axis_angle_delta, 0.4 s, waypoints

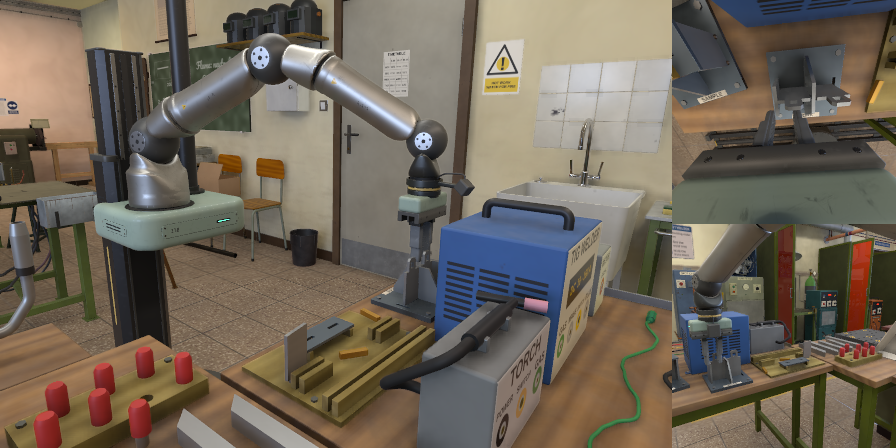R 676 200 86, 0 0 -100, -1 -100 0, 25. Camera 1088 -561 354, -62 75 -24, 77 64 1

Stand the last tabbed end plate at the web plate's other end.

position: -3.1 -12.5 2.2; rotation: 0.00 0.01 -1.00 24.7
